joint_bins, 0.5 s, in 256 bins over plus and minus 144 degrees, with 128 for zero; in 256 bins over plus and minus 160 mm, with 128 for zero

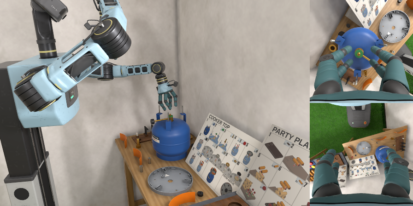R joints 118 2 -63 89 -59 115 -169, 282 48 1338, 0 0 -100, 0 100 0, 112, tips 19 -66 131, 19 66 131, -19 66 131, -19 -66 131. L joints 49 61 -47 88 77 -79 68, 547 348 997, 23 -19 -95, -65 -76 0, 41, tips 19 29 131, 19 -29 131, -19 -29 131, -19 29 131. Torso joints 786. Base. Camera 371 -1014 1466, 7 95 -31, 99 -9 -5

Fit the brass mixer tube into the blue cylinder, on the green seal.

128 128 128 128 128 128 128 255 128 128 128 128 128 128 128 128 128 128 128 128 118 142 127 143 129 126 158 94 128 128 128 128 128 128 128 128 128 128 128 128 128 128 128 128
